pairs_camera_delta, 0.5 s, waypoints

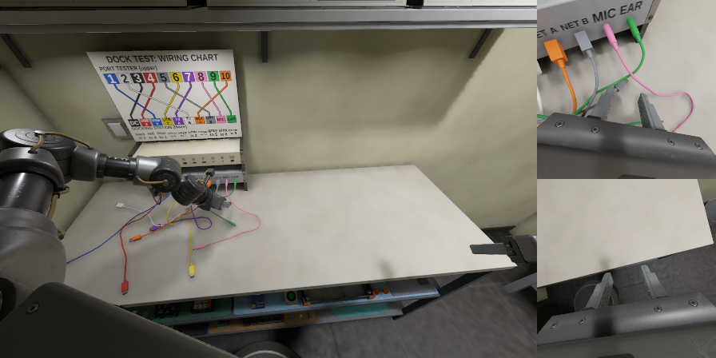R 504 158 433, -2 36 93, 100 -4 4, 50. L -186 94 771, 28 29 92, 86 35 -37, 43. Base. Camera 656, 0 -73 -69

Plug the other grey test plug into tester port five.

R: position x=+0 y=+0 z=+0 | L: position x=+4 y=-6 z=+29 rotation rx=-0.1 ry=+5.2 rz=+4.4 grip=+1 | base forward=+0 left=+0 turn_left=+0.0
